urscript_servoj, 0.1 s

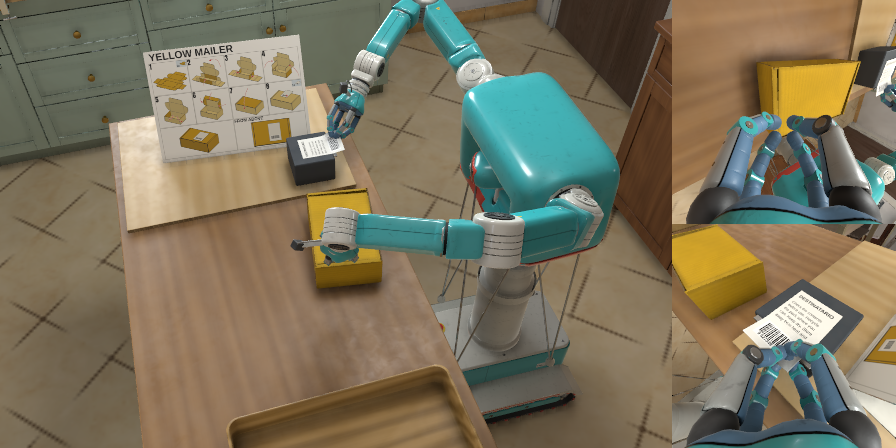R joints 66 103 -63 133 -87 21 -39, 458 -268 97, 60 58 -55, 22 -78 -58, 0, tips 0 -4 121, 8 0 123, 0 6 121, -7 0 122. L joints 118 53 -110 61 -26 81 -31, 563 192 169, -10 -49 -87, 63 -70 33, 13, tips 0 13 123, 13 0 123, 0 -13 123, -14 0 123. Torso joints 324. Base. Camera 792 1161 1329, -15 -66 -73, -97 24 -2
servoj([1.1546, 1.7968, -1.0979, 2.3144, -1.5161, 0.3726, -0.6746]) # right
rq_move(255) # right
set_thumb([0.000, -0.004, 0.121]) # right
set_index([0.008, 0.000, 0.123]) # right
set_middle([0.000, 0.006, 0.121]) # right
set_ring([-0.007, 0.000, 0.122]) # right
servoj([2.0674, 0.9307, -1.9170, 1.0688, -0.4470, 1.4206, -0.5361]) # left
rq_move(228) # left
set_thumb([0.000, 0.013, 0.123]) # left
set_index([0.013, 0.000, 0.123]) # left
set_middle([0.000, -0.013, 0.123]) # left
set_ring([-0.014, 0.000, 0.123]) # left
set_torso([0.324])
set_base([0.000, 0.000, 0.0000])

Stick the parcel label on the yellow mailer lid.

servoj([1.1687, 1.8067, -1.0864, 2.3151, -1.4705, 0.4066, -0.6909]) # right
set_thumb([0.000, 0.022, 0.099]) # right
set_index([-0.030, 0.000, 0.084]) # right
set_middle([0.000, -0.029, 0.086]) # right
set_ring([0.030, 0.000, 0.085]) # right
servoj([2.0705, 0.9327, -1.9172, 1.0733, -0.4476, 1.4192, -0.5336]) # left
rq_move(227) # left
set_thumb([0.000, 0.014, 0.123]) # left
set_ring([-0.013, 0.000, 0.123]) # left
set_base([0.000, 0.000, -0.0002])
